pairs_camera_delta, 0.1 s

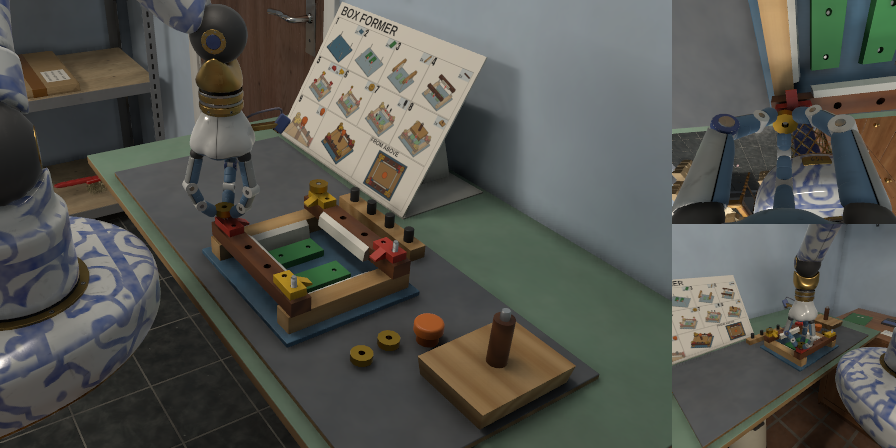R -162 -29 1030, -4 86 51, -6 51 -86, 22, tips 0 -17 146, 16 10 146, -18 11 146. Base. Camera 609, 3 -86 -51

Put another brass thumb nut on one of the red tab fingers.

position x=+1 y=+2 z=-3 rotation rx=-1.4 ry=+23.5 rz=+13.9 grip=-15 thumb thumb_x=+0 thumb_y=+14 thumb_z=-7 index index_x=-21 index_y=-5 index_z=-10 middle middle_x=+20 middle_y=-10 middle_z=-11 | base forward=+0 left=+0 turn_left=+0.0
